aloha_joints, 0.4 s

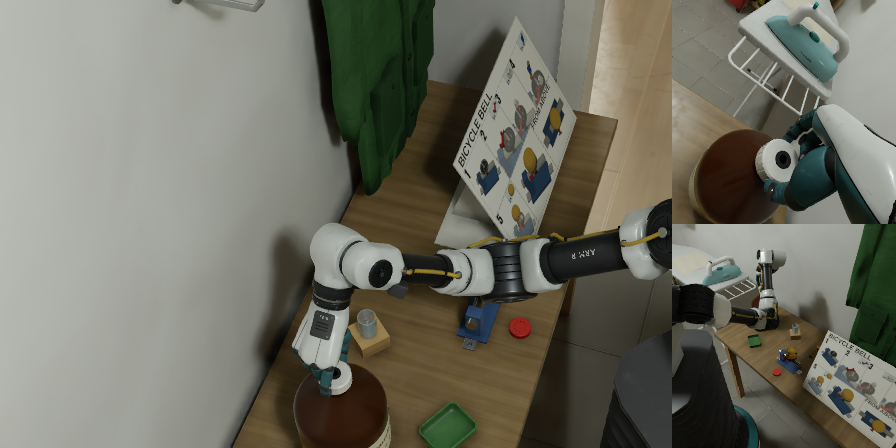R joints 38 33 97 59 -100 -29, 537 -333 260, -1 0 -100, 71 70 0, 30, tips 15 16 124, 15 79 125, 6 44 63, -10 41 57, -22 41 52. Torso joints 332. Base. Camera 734 479 1727, -17 -59 -79, -92 39 -9
[0.665, 0.579, 1.692, 1.033, -1.753, -0.505, 0.32, 0.015, 0.016, 0.124, 0.015, 0.079, 0.125, 0.006, 0.044, 0.063, -0.010, 0.041, 0.057, -0.022, 0.041, 0.052, 0.332, 0.000, 0.000, 0.000]

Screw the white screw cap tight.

[0.565, 0.397, 1.890, 0.396, -1.744, 0.120, 0.16, 0.015, 0.028, 0.122, 0.016, 0.065, 0.123, 0.006, 0.044, 0.063, -0.011, 0.042, 0.056, -0.022, 0.042, 0.051, 0.332, 0.000, 0.000, 0.000]
